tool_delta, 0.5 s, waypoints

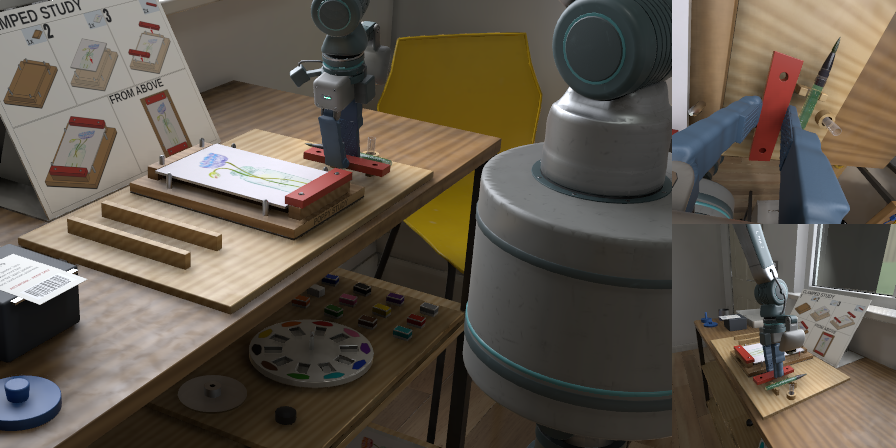R 49 598 1675, 10 98 18, 46 -20 87, 28. Base. Camera 1410, 2 40 92, 100 -5 0

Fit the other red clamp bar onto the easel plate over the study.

R525490440500495525472 B500500500
